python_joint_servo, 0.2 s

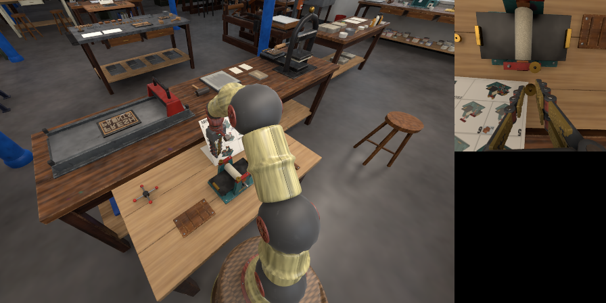R joints 10 17 28 83 1 51 -26, 633 -106 174, 1 1 -100, -26 97 1, 23. Torso joints 269. Base. Head -29 48. Camera 47 153 898, 58 -32 -75, -48 -88 0
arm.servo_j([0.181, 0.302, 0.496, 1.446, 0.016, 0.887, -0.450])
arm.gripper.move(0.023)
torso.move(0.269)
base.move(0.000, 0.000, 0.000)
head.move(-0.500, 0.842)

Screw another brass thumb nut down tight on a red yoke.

arm.servo_j([0.248, 0.270, 0.503, 1.478, 0.007, 0.889, -0.623])
arm.gripper.move(0.002)
